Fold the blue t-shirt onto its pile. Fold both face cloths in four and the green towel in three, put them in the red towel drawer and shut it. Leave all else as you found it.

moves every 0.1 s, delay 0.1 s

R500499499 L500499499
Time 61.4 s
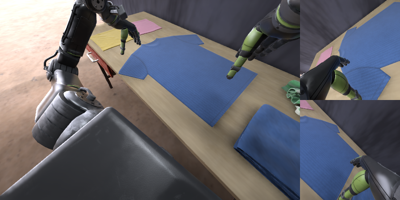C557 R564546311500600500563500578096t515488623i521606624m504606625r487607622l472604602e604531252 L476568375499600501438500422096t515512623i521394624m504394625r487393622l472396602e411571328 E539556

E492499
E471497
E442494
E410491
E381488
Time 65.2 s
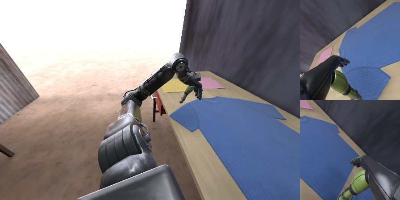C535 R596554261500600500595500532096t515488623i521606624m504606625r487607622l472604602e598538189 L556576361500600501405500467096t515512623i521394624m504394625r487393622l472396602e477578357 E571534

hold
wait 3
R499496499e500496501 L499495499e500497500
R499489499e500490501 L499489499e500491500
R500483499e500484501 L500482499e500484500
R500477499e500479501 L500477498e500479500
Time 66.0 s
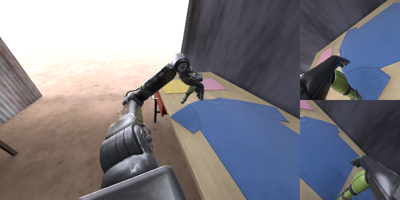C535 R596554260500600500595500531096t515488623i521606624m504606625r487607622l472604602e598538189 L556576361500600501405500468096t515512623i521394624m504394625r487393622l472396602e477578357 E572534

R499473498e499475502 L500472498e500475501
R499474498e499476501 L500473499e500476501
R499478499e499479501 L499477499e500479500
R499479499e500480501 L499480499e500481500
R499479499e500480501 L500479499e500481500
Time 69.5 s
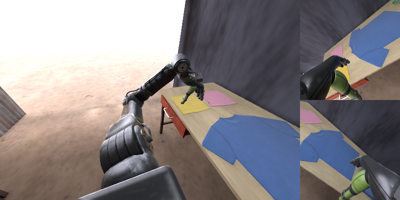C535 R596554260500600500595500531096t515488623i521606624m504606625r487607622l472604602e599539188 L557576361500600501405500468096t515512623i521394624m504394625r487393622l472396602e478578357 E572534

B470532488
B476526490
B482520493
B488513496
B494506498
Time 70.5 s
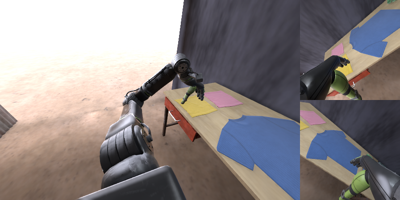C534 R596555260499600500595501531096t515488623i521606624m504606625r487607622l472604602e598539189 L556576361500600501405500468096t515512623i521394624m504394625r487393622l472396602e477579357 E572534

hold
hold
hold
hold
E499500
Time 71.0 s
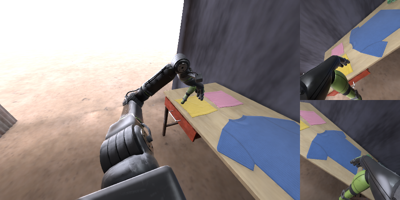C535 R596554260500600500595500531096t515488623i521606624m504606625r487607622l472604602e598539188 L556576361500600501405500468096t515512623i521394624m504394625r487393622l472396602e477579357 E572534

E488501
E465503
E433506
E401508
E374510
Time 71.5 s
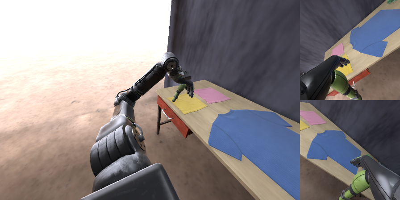C536 R586554282500600500585500553096t515488623i521606624m504606625r487607622l472604602e605538213 L523576371500600501416500446096t515512623i521394624m504394625r487393622l472396602e447578348 E558535

E357511
E351512
E356512
E372510
E398508
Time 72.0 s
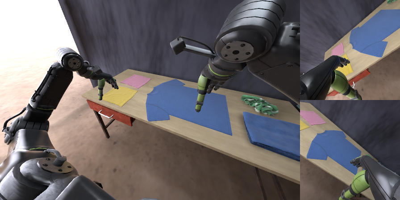C539 R530553325500600500530500595096t515488623i521606624m504606625r487607622l472604602e589537285 L425575352499600500471500404096t515512623i521394624m504394625r487393622l472396602e382577285 E517539

E432505
hold
hold
hold
hold
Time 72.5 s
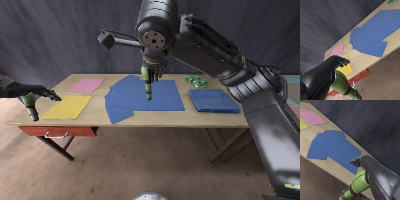C540 R500552330500600500500500600096t515488623i521606624m504606625r487607622l472604602e568536309 L392574324499600500500500400096t515512623i521394624m504394625r487393622l472396602e371576248 E500540

hold
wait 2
R505503503t500511501i500489501m500488500r500488500l500491504e506497498 L504501501t500489501i500511501m500512500r500512500l500509504
R510507507e513495496 L507504504
R515511512t500513501i500487500m500488500r500489500l500493503e521492493 L511506507t500487501i500513500m500512500r500511500l500507503
R519514516t500512500i500489500m500488500r500489500l501492503e525492491 L514508509t500488500i500511500m500512500r500512500l501508503
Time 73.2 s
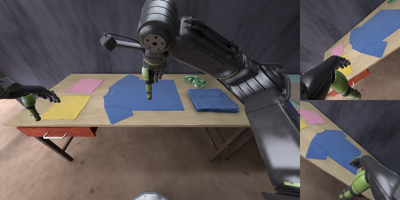C540 R503555333500600500500500600079t515500624i521593625m504594625r488595622l472596606e574534307 L394576326499600500501500400079t515500624i521407625m504406625r488405622l472404606e371577249 E500540

R524519520t500512500i500488500m500488500r500488500l501481503e526500492 L518511512t500488500i500512500m500512500r500512500l501519503
R526521524t500511500i500488500m500488500r500488500l500481502e526510494 L520513514t500489500i500512500m500512500r500512500
R527523526t500511500i500488500m500488500r500488500l500487500e522516496 L520514515t500489500i500511500m500512500r500512500l500506500
R527523525t500510500i500489500m500489500r500488500e521519496 L520514515t500497500i500501500m500501500r500506500l500501500
R527523524t500509500i500495500m500495500r500495500l500498500e520518495 L520513515t501487498i500506499m500503499r500505500l500502500
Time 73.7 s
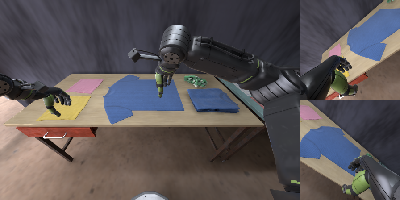C540 R514566345500600499500501600046t515516625i521576625m504577625r488577622l472575609e588540304 L402583333499600500501500400046t515485625i521423625m504423625r488423622l473421609e374580256 E500540

R527523524t500502500i500497500m500496500r500496500 L520514514t500497500i500503500m500503500l500503500
R527523525m500499500 L519514514i500502500m500502500
R527523525t500504499i500496499m500497499e515523495 L519514514t500489498i500507499m500505499
R527523525501499500500t500501500i500499500m500499500e511521496 L520514514t500501500i500500501m500501500
R527523525t500505499i500498500m500498500e512516494 L520514514i500499500
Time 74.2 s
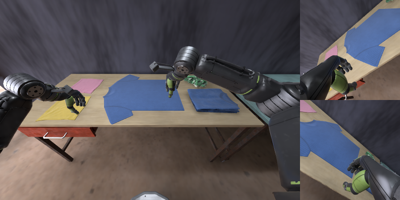C540 R530581361500600500499500600033t515522624i521569625m504571625r488571622l472574609e596550301 L413592342500600500501500400031t515474623i521429625m504427625r488426622l473424609e379586264 E500540

R526523524t500500501i500502500m500501500 L520514514
R526523524t500500501 L519514514
R525525524t500499500m500501500 L518516514
R525526523 L518518514
R523527522 L517519513500500500500
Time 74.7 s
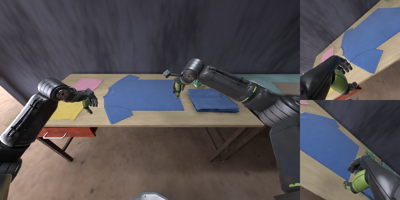C540 R544595375500600500499500600033t515523624i521571625m504571625r488571622l472574609e600558299 L423602351500600500501500400039t515481624i521426625m504426625r488426622l473424609e387592272 E500540

R522528522 L516520513
R521529521 L515522514
R520530520 L515524514
R519532519e495511502 L514525513
R518533518 L513526512
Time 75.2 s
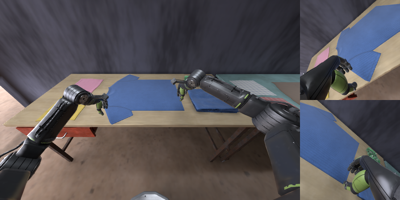C540 R555612387500600500499500600034t515523624i521571625m504571625r488571622l472574609e598565299 L431614359500600500501500400039t515481624i521426625m504426625r488426622l473424609e394598276 E500540

R516529516 L511524511
R513524513 L509520509
R509517510 L507515506
R506512506 L505510504
R503506502 L502504502
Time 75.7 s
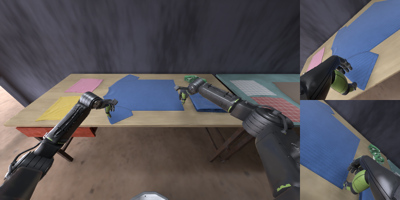C540 R561624393500600500499500600034t515523624i521571625m504571625r488571622l472574609e594570300 L435624364500600500501500400039t515481624i521426625m504426625r488426622l473424609e399602277 E500540

hold
hold
R500498499
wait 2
R500498499 L500498498
R500497498
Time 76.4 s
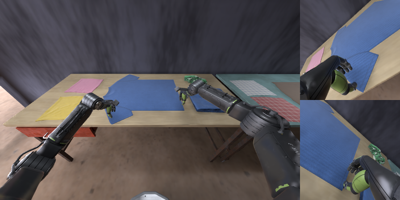C540 R562625394500600500499500600034t515523624i521571625m504571625r488571622l472574609e594571300 L435625364500600500501500400039t515481624i521426625m504426625r488426622l473424609e399602277 E500540

hold
hold
hold
R500502499 L500502499
R500506499 L500506500
R500511499 L499511500
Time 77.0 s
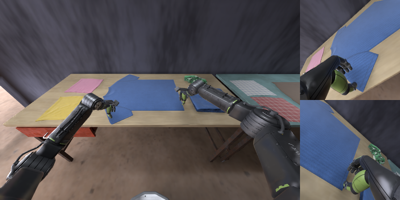C540 R562627394500600500499500600034t515523624i521571625m504571625r488571622l472574609e594571300 L435627364500600500501500400039t515481624i521426625m504426625r488426622l473424609e399603277 E500540

R501514500 L499514500
R501516500 L499515500
R501515500 L500514500
R500511499 L500512499
R500507499 L499508499
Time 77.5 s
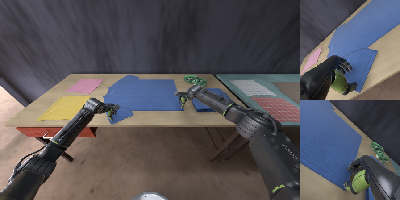C540 R562635394500600500499500600034t515523624i521571625m504571625r488571622l472574609e592575300 L435635365500600500501500400039t515481624i521426625m504426625r488426622l473424609e400605275 E500540

R500503499 L499503499
L500500499
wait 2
R501500499 L500500499
R501501499 L500501499
R500502498 L500502499
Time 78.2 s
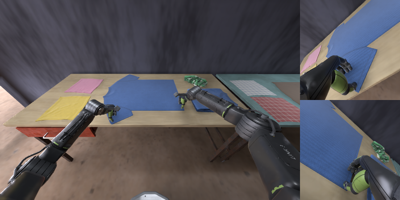C540 R563636394500600500499500600034t515523624i521571625m504571625r488571622l472574609e592576300 L435636365500600500501500400039t515481624i521426625m504426625r488426622l473424609e400606274 E500540

R500502499 L500502499
R500502499 L501502499
R500502499 L501502499
R500502499 L500502499
R500502498 L500502499
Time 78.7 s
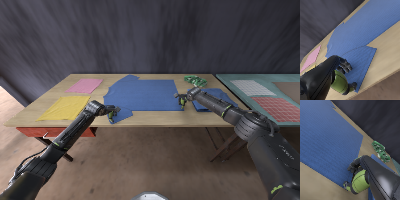C540 R563638394500600500499500600034t515523624i521571625m504571625r488571622l472574609e591577300 L435638365500600500501500400039t515481624i521426625m504426625r488426622l473424609e400606274 E500540

R500502498 L500502499
R500502499 L500503499
R499503499
R499503499
Li500499501
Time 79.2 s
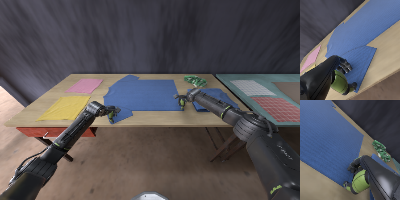C540 R563640395500600500499500600033t515523624i521571625m504571625r488571622l472574609e591578301 L435638365500600501501501400039t515481624i521427625m504426625r488426622l473424609e400607274 E500540

Lt500499500
Ri500500501
Lm500499501
Li500498500
R500502499t500504500i500494500m500496500r500495500l500494500 Lt500495500i500505500m500504500r500505500l500505500
Lm500505500
Rt500504500i500493499m500496500r500494500l500495500 Li500505500m500505500r500505500l500505500
R500503498t500504500i500493499m500496500r500494500l500495500 Lt500496500i500506500m500505500r500505500l500505500
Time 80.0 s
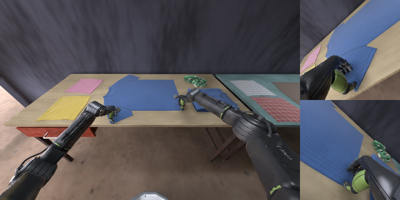C540 R562640395500600501499499600026t515526624i521566626m504567625r488566622l472568609e591578301 L435638365500600501501501400031t515477624i521430626m504430625r488430622l472428609e400607274 E500540

Ri500494500m500496500r500494500l500495500 Lt500496500i500506500m500505500r500505500l500505500
R500503498t500504500m500496500r500494500l500495500 Lt500496500i500506500m500505500r500505500l500505500
Rt500504500i500495500m500496500r500494500l500495500 Lt500496500i500507500m500505500r500505500l500505500
Rt500504500i500494499m500496500r500494500l500495500 Lt500496500i500507500m500505500r500505500l500505500
Rt500504500i500494499m500496500r500494500l501495500 Lt500495500i500507499m500505500r500506500l500505500
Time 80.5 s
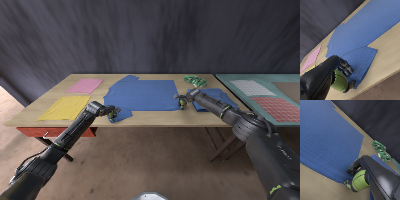C540 R562640395500600501499499600016t515530624i521560626m504562625r488558622l472561609e591578301 L435638366500600501501501400020t515472624i521437626m504436625r488438622l472436609e400607274 E500540

Rt500505500i500494500m500496500r500494500l501495500 Lt500495500i500508499m500505500r500506500l500505500
Rt500505500m500496500r500494500l500495500 Lt500495500i500507500m500505500r500506500l500505500
Rt500505500i500495500m500496500r500494499l500495500 Lt500495500i500506500m500505500r500506500l500505500
Rt500505500i500494499m500496500l500495500 Lt500494500i500507499m500505500r500506500l500505500
Rt500506500i500493499m500495500l500495500 Lt500494500i500508498m500506500r500506500l500505500
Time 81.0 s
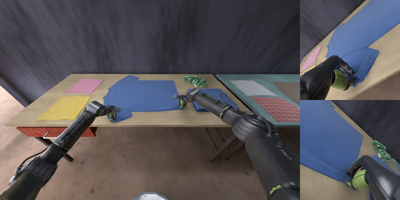C540 R562640395500600501499499600005t515535625i521554626m504556625r487548622l472553609e591578301 L435638366500600501501501400006t515466625i521446626m504444626r487447622l472444609e400607274 E500540

Rt500507499i500494498m500495500r500499500 Lt500494500m500506500r500505499l501505500
Rt500502499m500495500 Lt500493500m500506500l501505500
Ri500498500m500494500 Lt500496499i500502499m500504499
Rt500505498i500497499m500496499 Lt501483494i499509497m500504498r500501500
Rt501518495i499492497m500497498 L500503498499500500500t503470487i498516493m501507496
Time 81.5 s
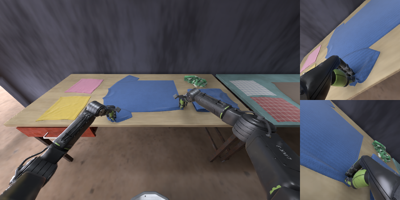C540 R562639395500600501499499600001t515534625i521550626m504550626r487547621l472549609e590578301 L435638366500600501501501400000t515462625i522449626m504450626r487453621l473451609e400607275 E500540

Rt503530488i498485493m501495496 Lt504462481i497521490m501509495
R501503498t505539482i497479490m501492495
R501503498 L499503499
Lm500509495
hold
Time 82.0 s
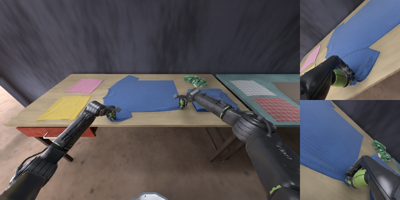C540 R562639395500600500499500600000t515537625i521551626m504552626r487547621l472549609e591578301 L435638366500600500501500400000t514461625i521450626m504451625r487453621l473451609e400607275 E500540

hold
L500504498
hold
hold
L500503499
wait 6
R500504499
hold
hold
R501503499
L500504498
hold
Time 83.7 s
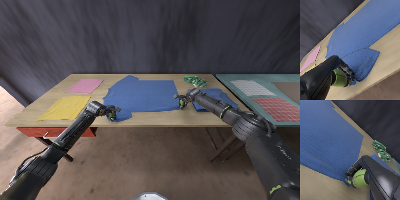C540 R562639395500600500499500600000t515537625i522551626m504552626r487547621l472549609e591578301 L435638366500600501501501400000t514460625i521449626m503451625r487453621l473451609e400607275 E500540

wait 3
R501501498 L500502498
R501499497 L500499497
R500496496m500490494 L499496496
R500492495 L499492495
R501489492500500501500 L500489493
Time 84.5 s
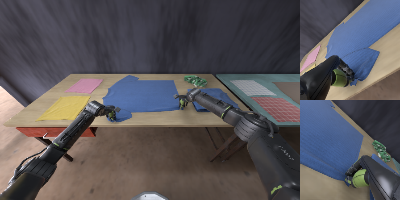C540 R562638393500600500499500600000t515537625i522551626m502551625r487547621l472549609e592577299 L435637364500600500501500400000t514460625i521449626m503451625r487453621l473451609e400606273 E500540

R501489490m502490495 L500489490
R500491488 L500492488
R500493486 L500494487
R500495485 L500495486499500500500
R500497485499500500500 L500495485
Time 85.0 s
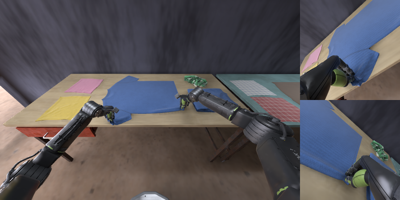C540 R562634386500600500499500600000t515537625i522551626m502551625r487547621l472549609e599576296 L435633357500600499501499400000t514460625i521449626m503451625r487453621l473451609e396606271 E500540

R501497487 L500495487
R500496489 L500497489
R500497491 L500498491
R500498493 L500498493
L500498496
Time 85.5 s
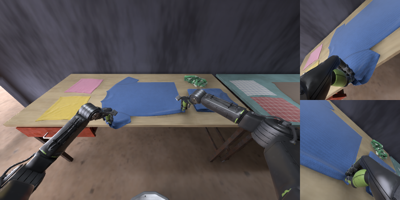C540 R563633382500600500499500600000t515537625i522551626m502551625r487547621l472549609e603576293 L435632352500600499501499400000t514460625i521449626m503452625r487453621l473451609e394606267 E500540

hold
hold
hold
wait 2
R500498495 L500499495
R500499491 L500499491
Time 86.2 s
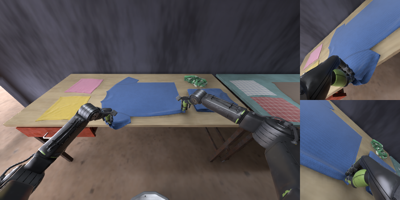C540 R562633381499600499499501600000t515537625i522551626m502551625r487547621l472549609e604575293 L435632352500600499501499400000t514459625i521449626m503452625r487453621l473451609e394606267 E500540

R501500486 L500499487
R500500482 L500499483
R500500478e512497490 L500500478
R501500476 L499500476
R501499475 L499500475
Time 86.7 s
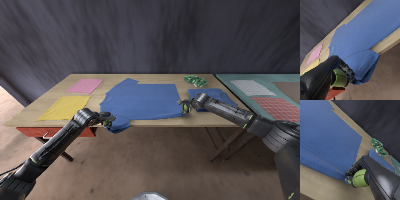C540 R563633372500600500499500600000t515537625i522551626m502551625r487547621l472549609e610575287 L435632342500600499501499400000t514459625i521449626m503452625r487453621l473451609e389606260 E500540

R500501474 L500499475501500500500
R500500475 L500500475
R500500475 L500500474
R501500474 L500500475
R501500475 L500499476
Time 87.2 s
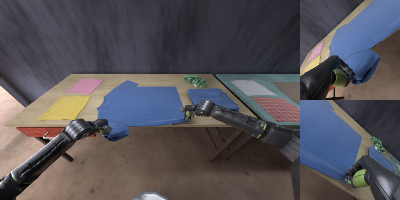C540 R563634358500600500499500600000t515538625i522551626m502551625r487547621l472549609e617575280 L435633329500600500501500400000t514459625i521449626m503452625r487453621l473451609e384604250 E500540

R500499479500499500500 L499497479
R500497483 L499493485e492490493
R500494490 L500486493
R500492497 L500480501
R500490501 L500477506
